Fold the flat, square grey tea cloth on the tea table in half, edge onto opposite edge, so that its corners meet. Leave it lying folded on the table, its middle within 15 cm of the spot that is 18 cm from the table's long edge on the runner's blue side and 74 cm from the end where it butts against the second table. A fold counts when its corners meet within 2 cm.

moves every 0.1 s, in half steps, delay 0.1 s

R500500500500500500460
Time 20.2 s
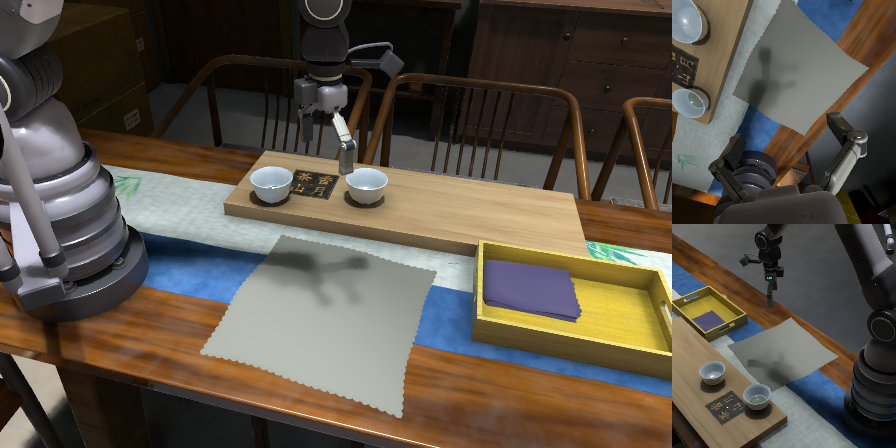C537 R496578390499600500552500415092

R490510519500492500460
R471524547499480498460
R460540566501470497460
R459552569502466499460
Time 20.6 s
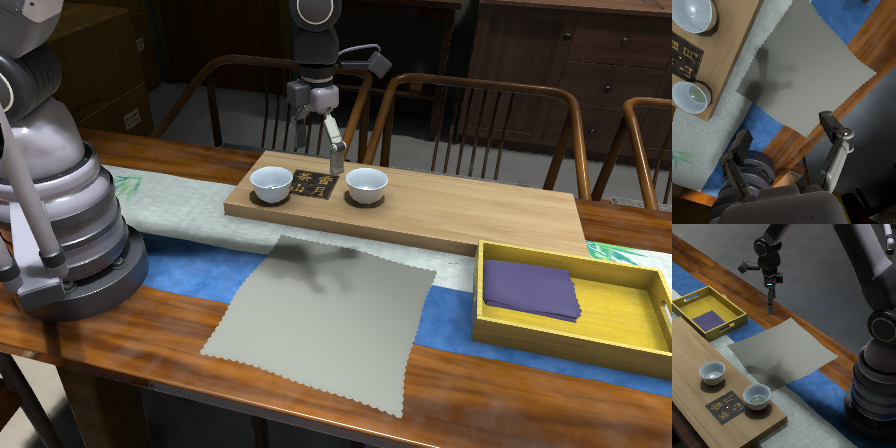C537 R491582398500600500562500422071

R462562565500466500460
R465568559500468500500
R468572555500468500500
R471576552500466500500
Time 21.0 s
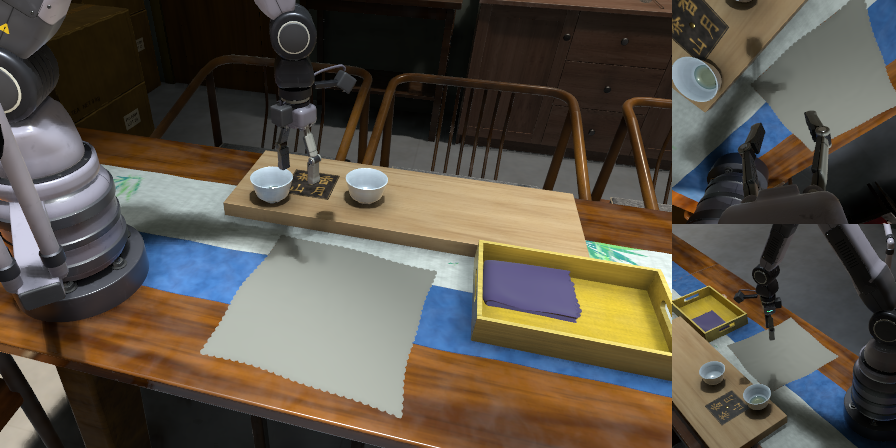C537 R483597411500600500579500439045

R472580546500466500500
R473584543500466500500
R478582539500468500500
R481582533500468500500
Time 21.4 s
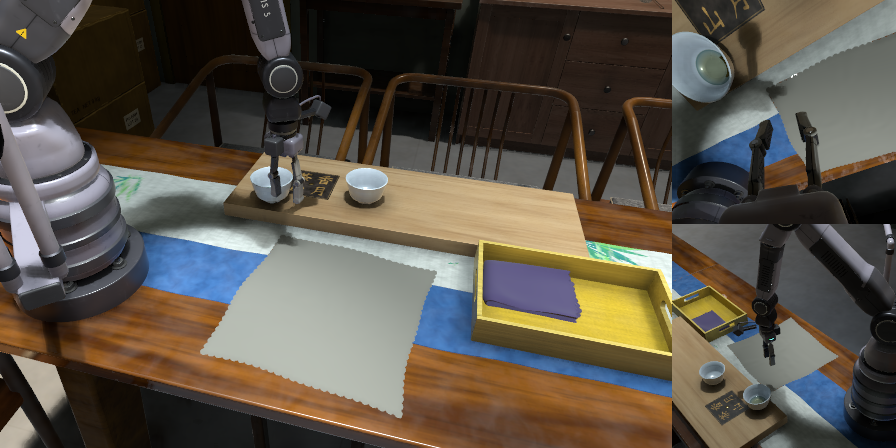C537 R478614420500600500592500460031

R489560522500478500500
R496530509500490500500
R499506503
hold
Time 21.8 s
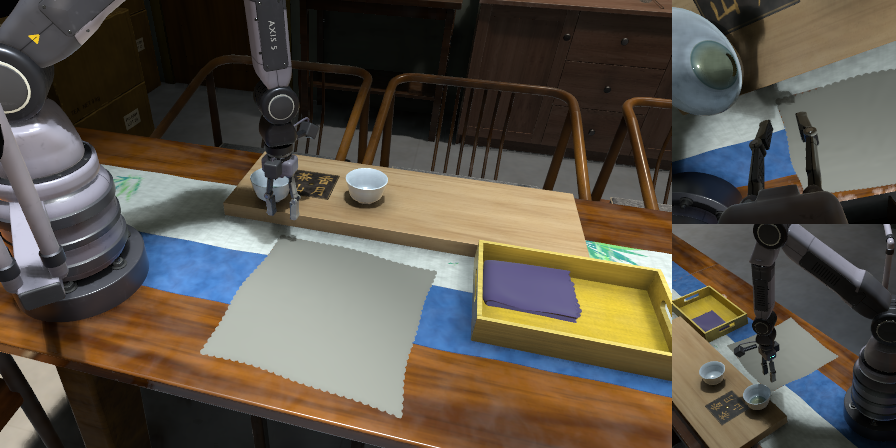C537 R476622423500600500595500470031

hold
R497520495
R491550487
R491562487
R495554494
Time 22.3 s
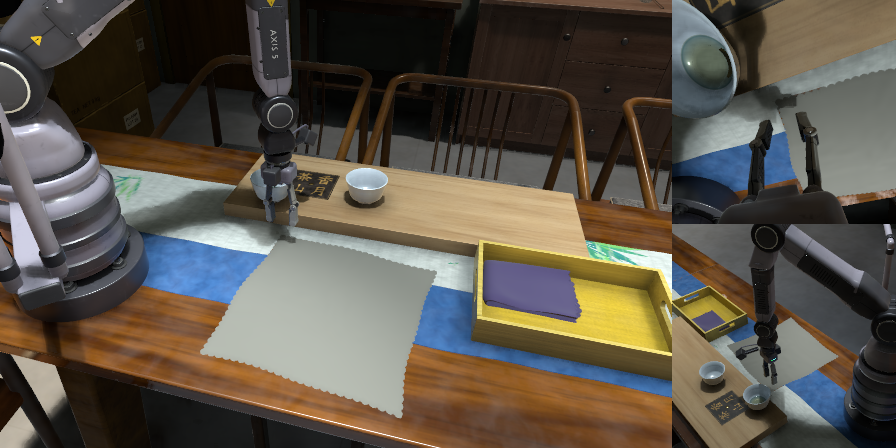C537 R475629421500600500595500470031

R499540498
R499528498
R500516500
hold
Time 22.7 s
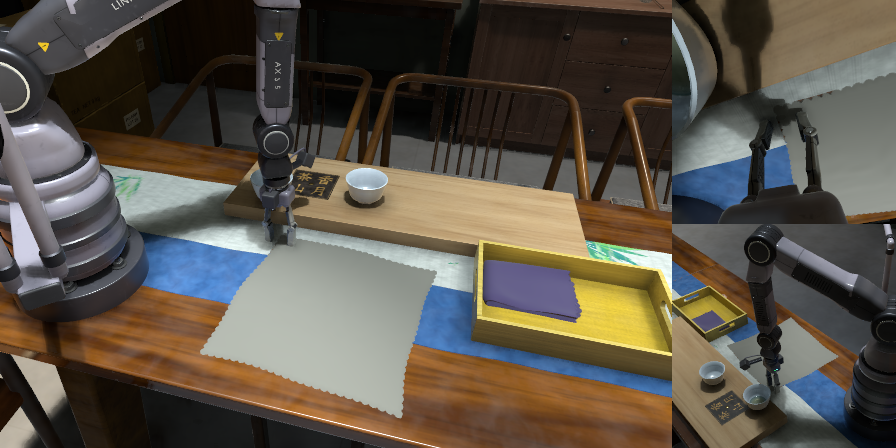C537 R475636421500600500595500470031

hold
R497508499501500502468
hold
hold
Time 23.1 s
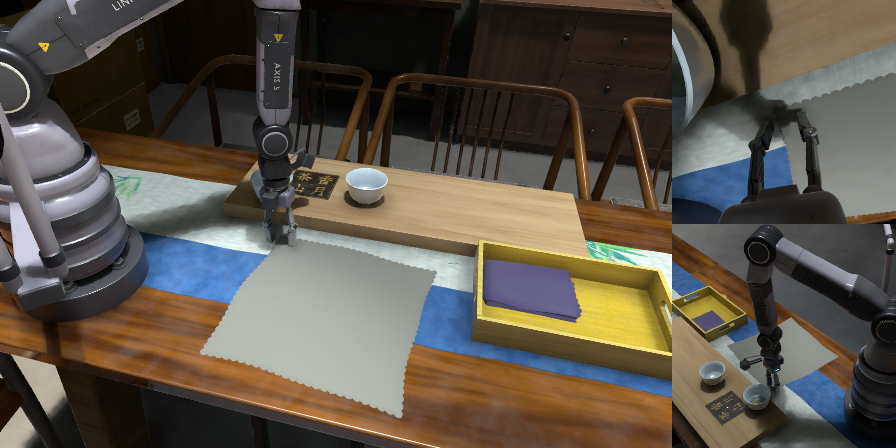C537 R475636421501600500595499470030

hold
R494508501
hold
hold
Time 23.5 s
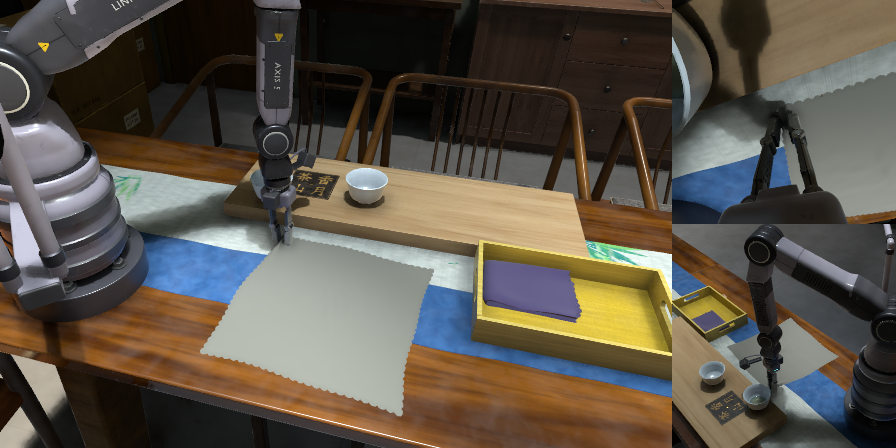C537 R475636421502600500595499470003

hold
hold
hold
R503484496
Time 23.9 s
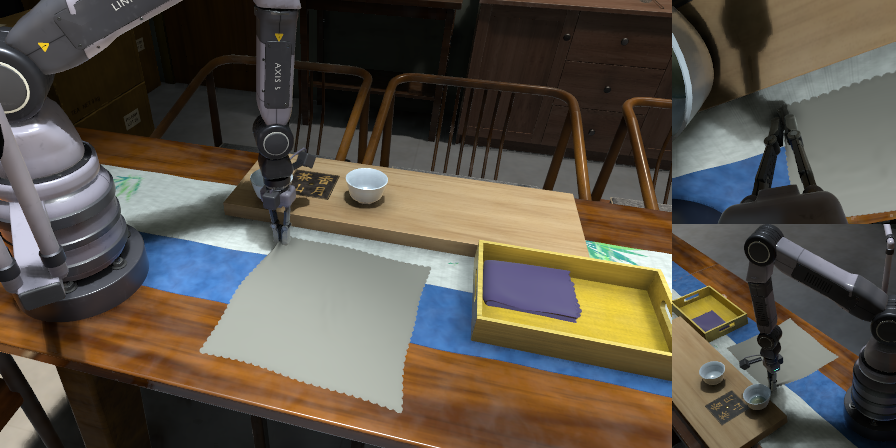C537 R475636421501600500595499470002

R512458493
R531432490
R547416487
R564420480
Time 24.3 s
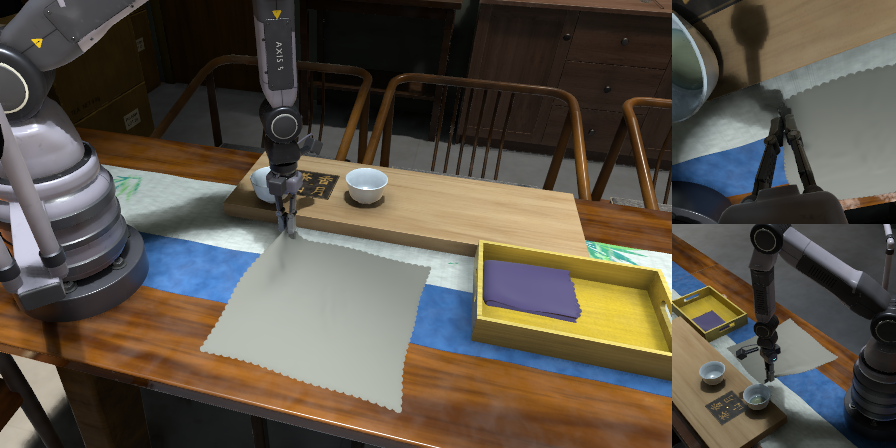C537 R481623419500600500595500470002

R576436476
R588462474500498500500
R598486471
R600510470
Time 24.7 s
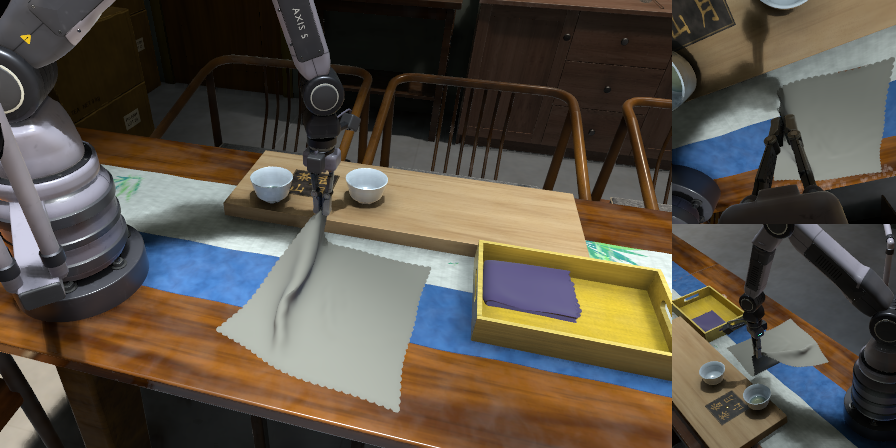C537 R499614413500600500596500471002

R597526469
R593540471
R590548473499498498500
R588554474
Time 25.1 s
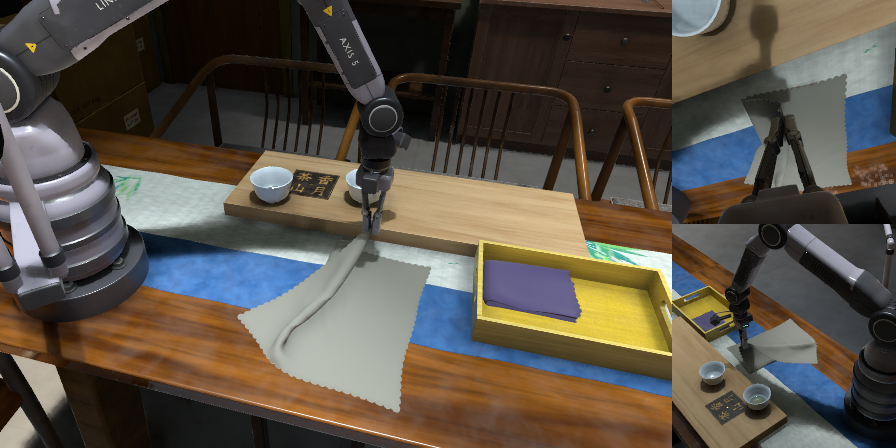C537 R519622407500600500596500471002

R582556475
R567548481500500500500
R549534486
R528518492
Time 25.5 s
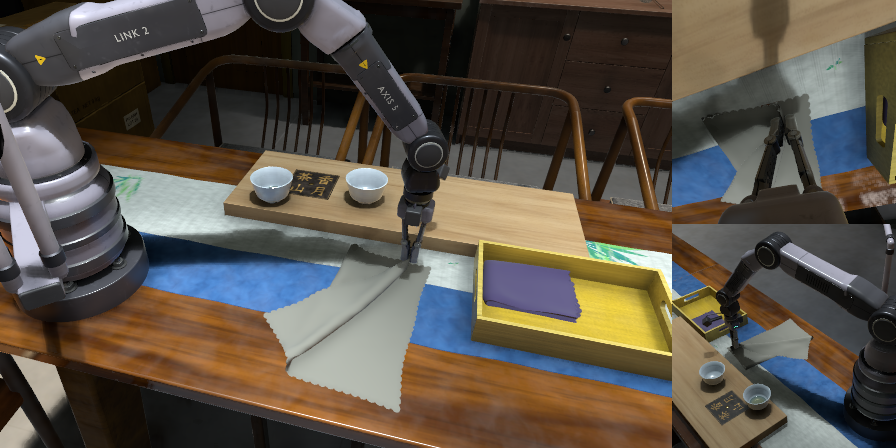C537 R533632403500600500596500471002

hold
hold
hold
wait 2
R500500500500500500528
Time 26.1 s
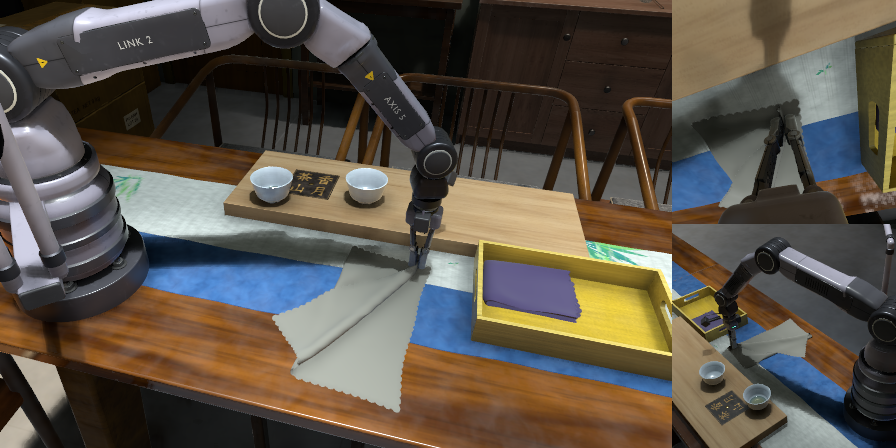C537 R534633402500600500596500471002

hold
hold
hold
hold
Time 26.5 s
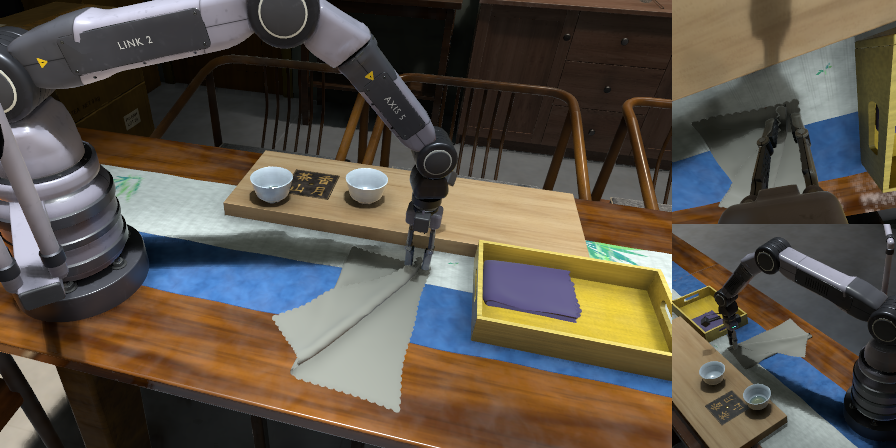C537 R534633402500600500596500471025

hold
R499492498
R495468496
R485446488500506500500
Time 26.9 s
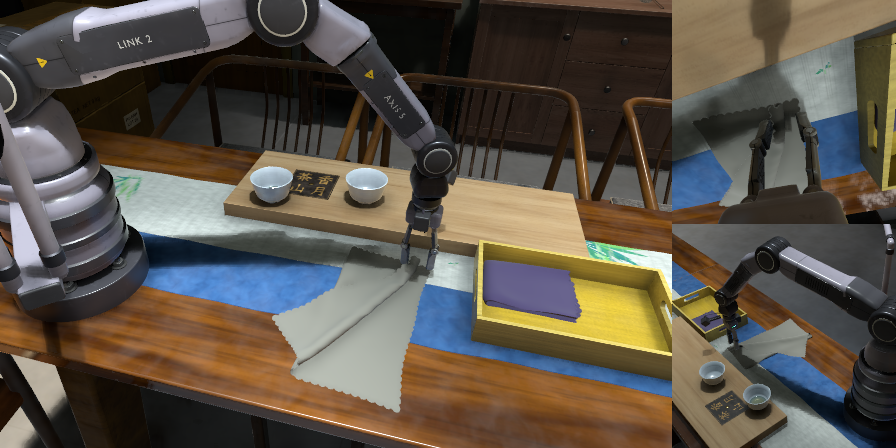C537 R534630402500600500596500471031

R462436475500520500500
R438442465500532500500
R424458459500538500500
R416474456500538500500
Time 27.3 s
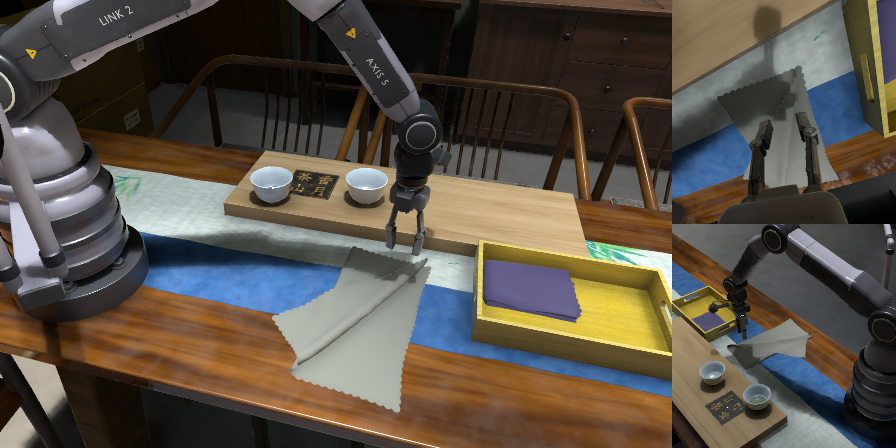C537 R523618395500600500588499453031

R412488458501536502500
R410496457501536502500
R410502457500538500500
R411508456500536500500
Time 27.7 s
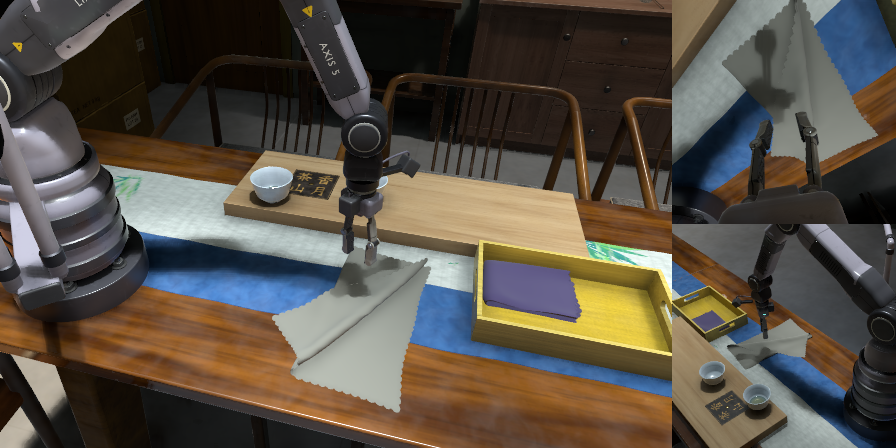C537 R504617386500600500572500431031

R411514456501536502500
R412518458501536502500
R418524460498536501500
R432524466498530501500
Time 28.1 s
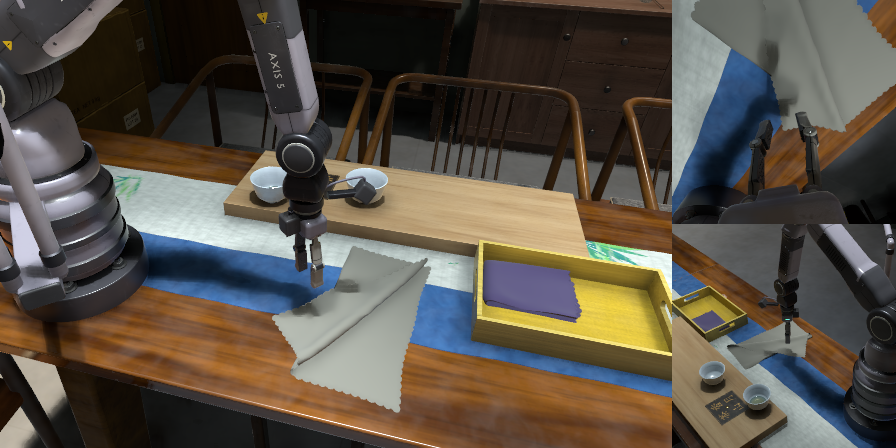C537 R486620378500600500552500414031

R463514481
R488504495500504500500
hold
hold
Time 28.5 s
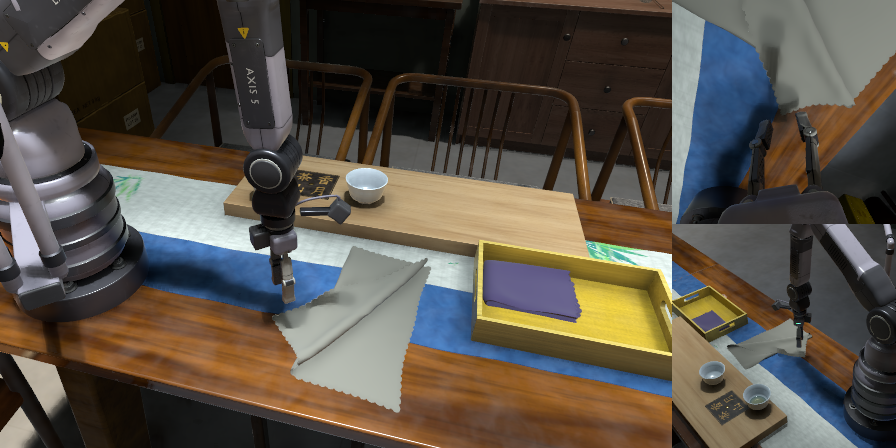C537 R481622375500600500545500411031

R503516501501502502500
R500536500503506501500
R498544501504506503500
R498540501504506503500
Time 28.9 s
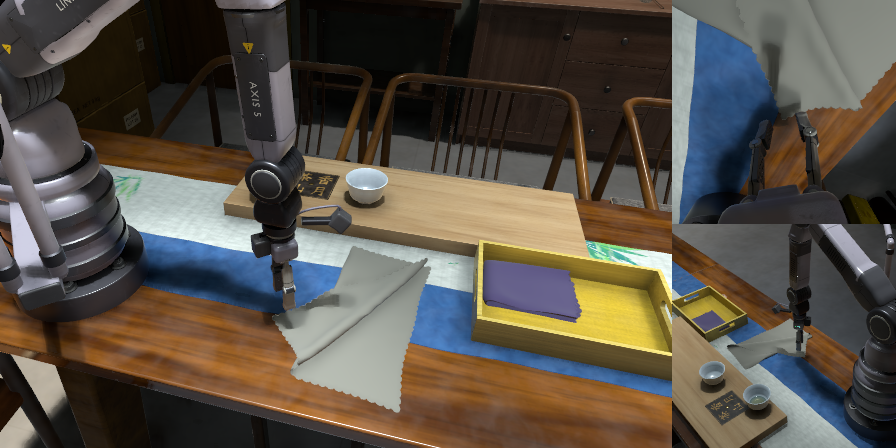C537 R481628375499600501543501410031

R501534502503504501500
R500528500502504499500
R500524500
R500520500
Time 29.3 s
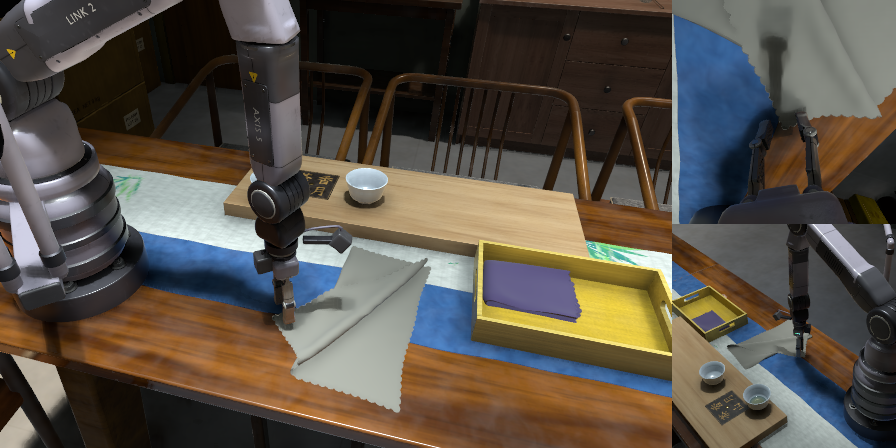C537 R481634375498600502540502408031

R500518500
R500512500
hold
hold
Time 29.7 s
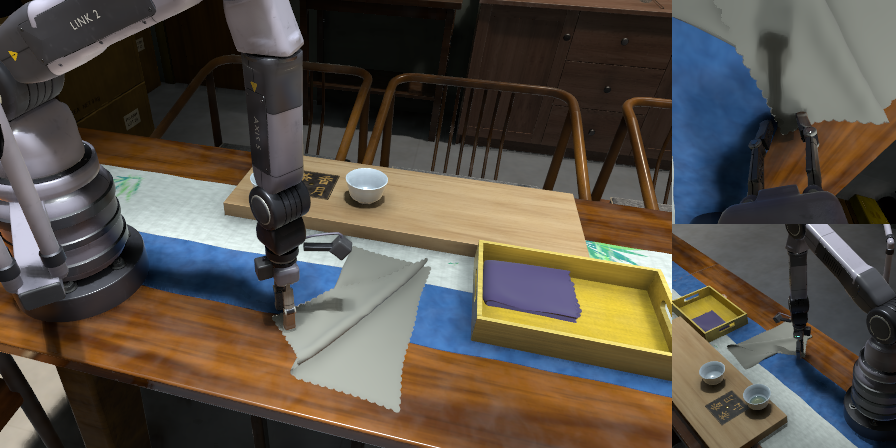C537 R481636375498600501540502408031

R500506500503500501469
hold
hold
hold
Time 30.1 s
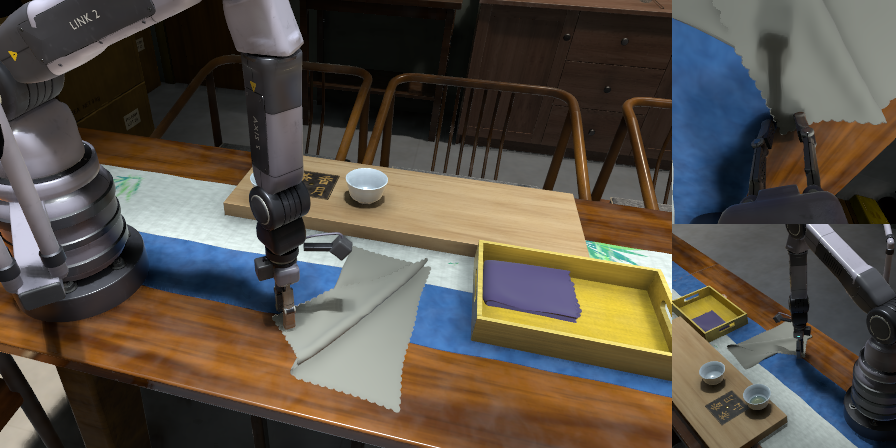C537 R481636375498600501540502408018

R499508503503500501500
hold
hold
hold
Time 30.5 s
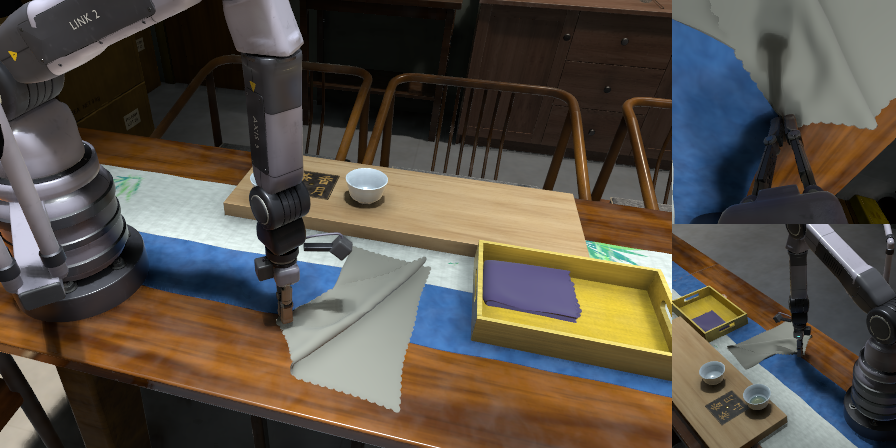C537 R481636375498600501540502408002

hold
hold
R501496502502496499500
R503494501
hold
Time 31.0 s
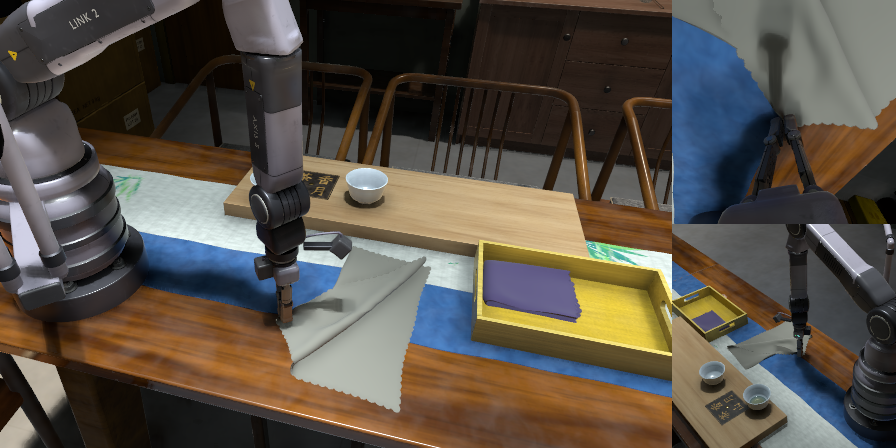C537 R481635375498600502541502409002

R500498500499500498500
hold
hold
R505478493501494497500
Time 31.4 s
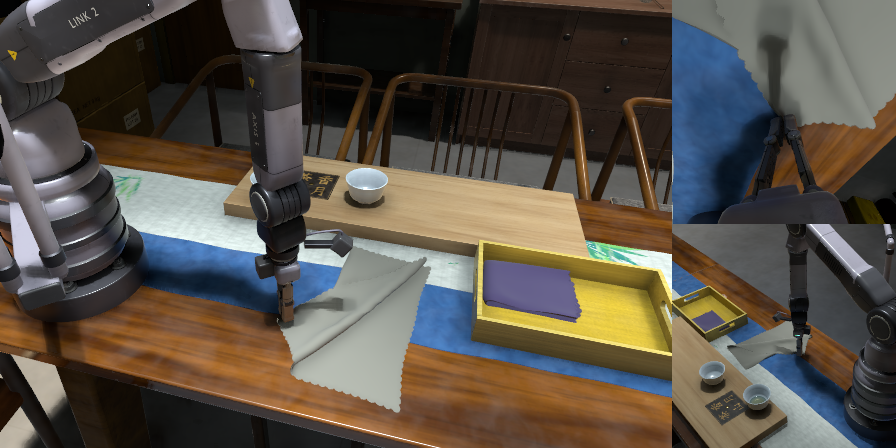C537 R481635375499600501541502409002

R512454489501486493500
R522438482502478495500
R527436474503470496500
R538444464500466500500
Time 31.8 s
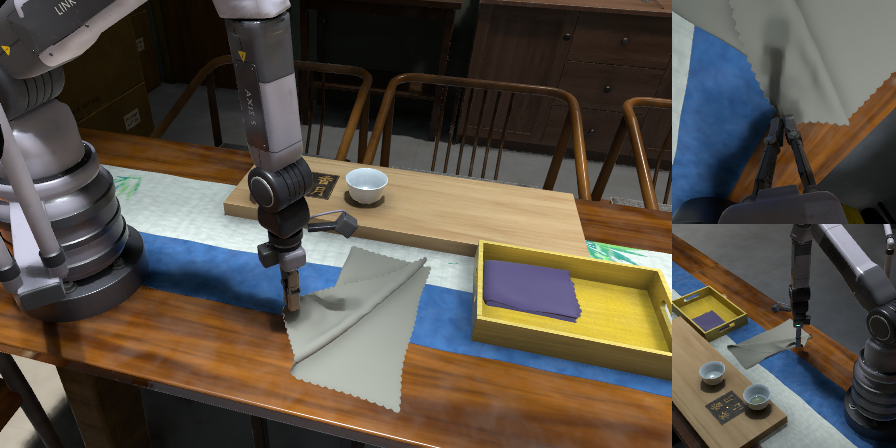C537 R485624371502600503555501416002

R547456460497466504500
R554474451495466503500
R557492450495466503500
R557512450496466502500
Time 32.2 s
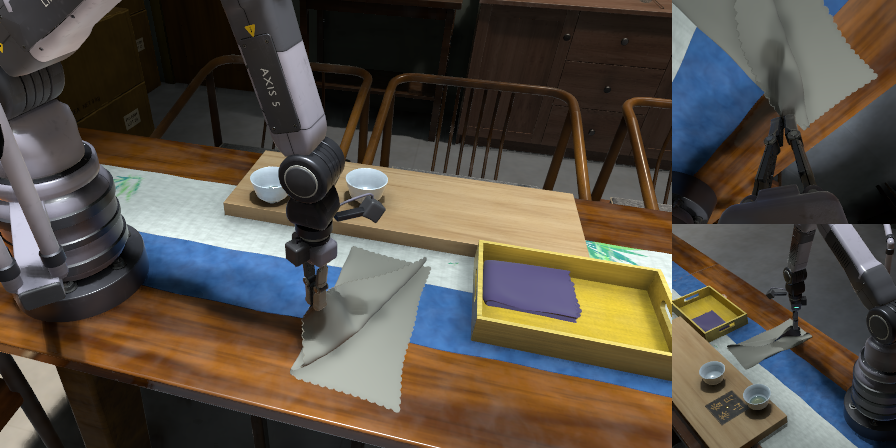C537 R496618362500600501574501432002

R555524451497466499500
R556532452499466498500
R555538453500466500500
R551542455500466500500
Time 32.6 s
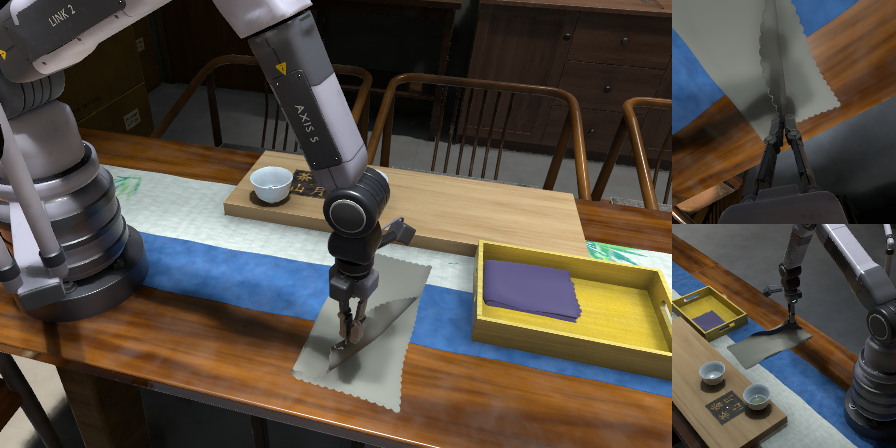C537 R508624352499600500588501452002

R548542459499468498500
R542538464499476498500
R533530472500484500500
R518518484
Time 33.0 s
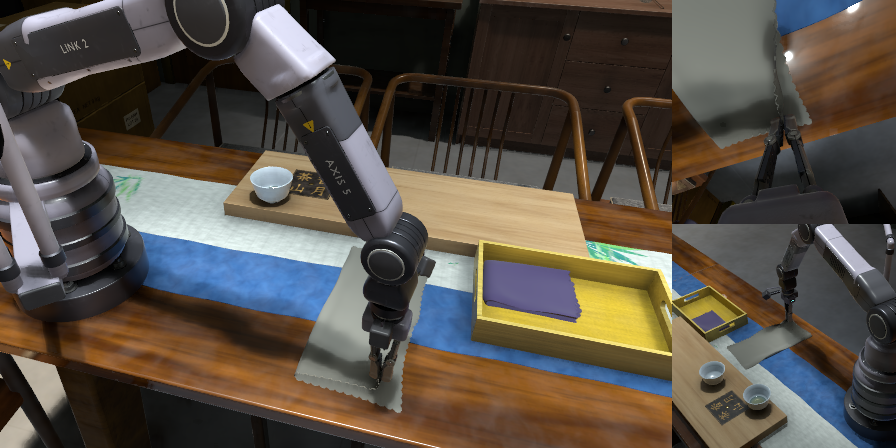C537 R516632344499600500595501469002

hold
R502500499499500498500
hold
hold
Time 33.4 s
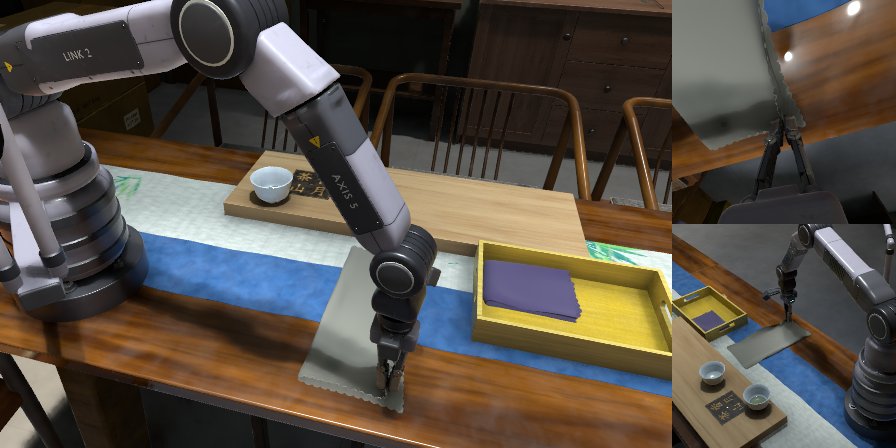C537 R517633343500600500595500470002

R500500500500500500533
hold
hold
hold
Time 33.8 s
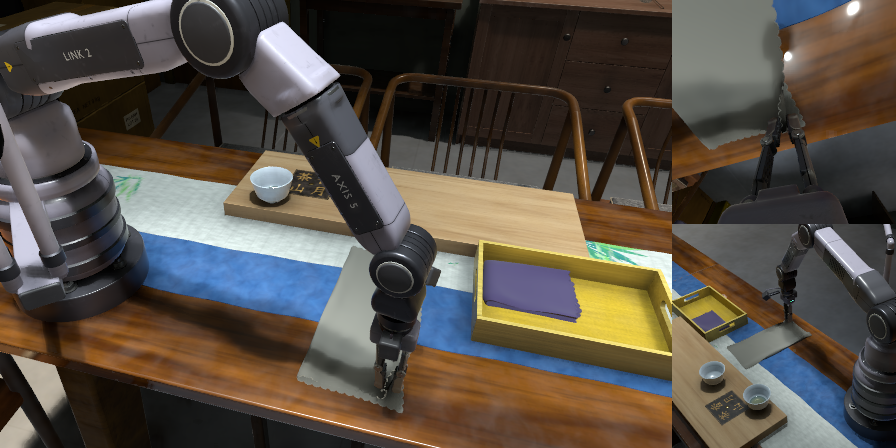C537 R517633343500600500595500470017

hold
hold
hold
hold
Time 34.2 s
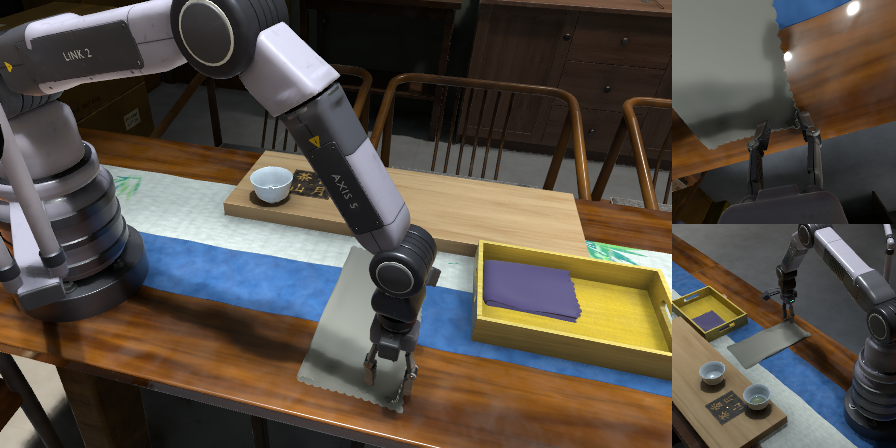C537 R517633343500600500595500470036

R500494500
R502468504
R497438508
R484418522
R468410537
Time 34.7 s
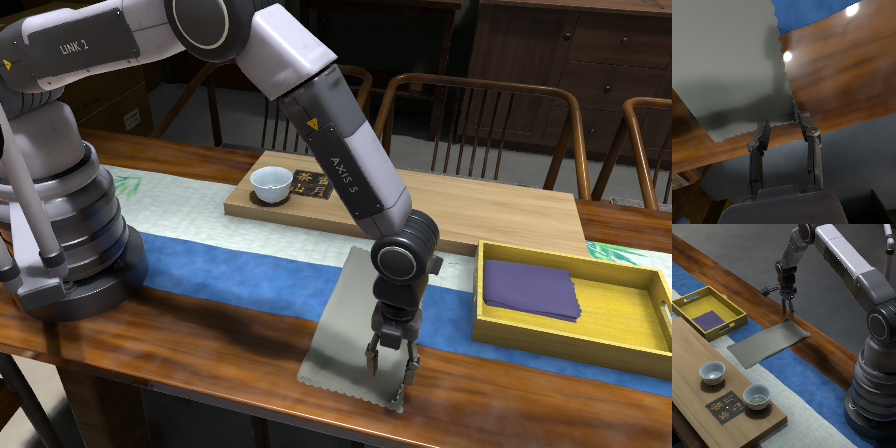C537 R517624344500600500595500470036

R451420553
R438434562
R429450571
R425462573
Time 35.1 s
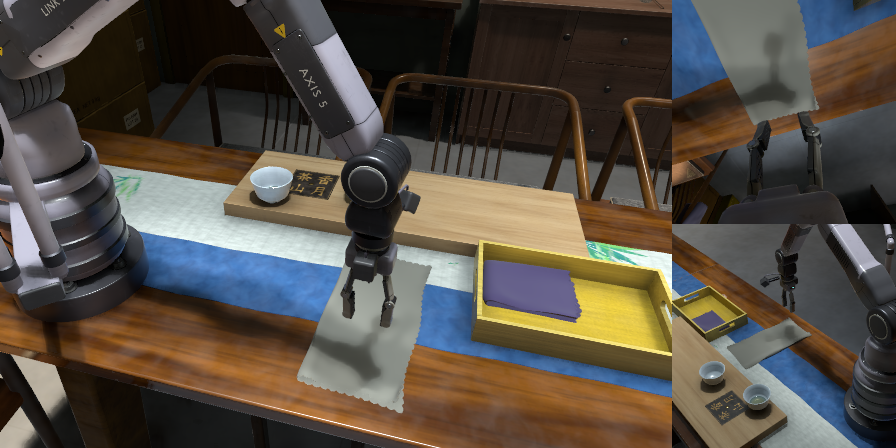C537 R506608356500600500595500470036

R425476576
R427486572
R453492547
hold
